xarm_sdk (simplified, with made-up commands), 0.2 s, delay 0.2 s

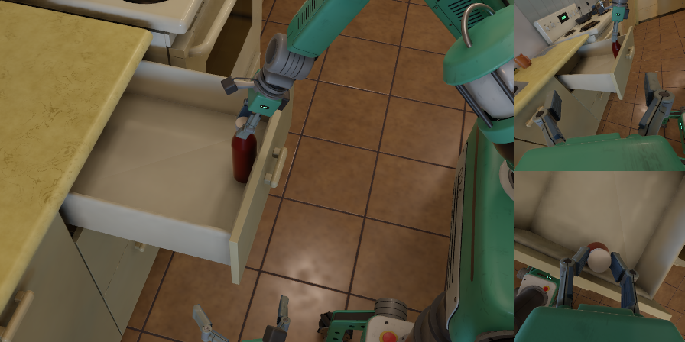R 520 -246 182, 40 9 -91, 22 -97 1, 33. L 415 177 271, 43 -88 -22, -90 -40 -16, 116. Camera 305 537 1162, 13 -56 -82, -97 -24 0
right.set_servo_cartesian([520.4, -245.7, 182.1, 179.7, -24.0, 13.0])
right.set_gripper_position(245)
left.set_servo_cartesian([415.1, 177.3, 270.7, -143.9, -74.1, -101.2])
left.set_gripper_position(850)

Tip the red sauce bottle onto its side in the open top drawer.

right.set_servo_cartesian([520.1, -246.3, 182.3, 179.9, -24.1, 13.0])
right.set_gripper_position(181)
left.set_servo_cartesian([415.2, 177.0, 270.7, -143.7, -74.0, -101.4])
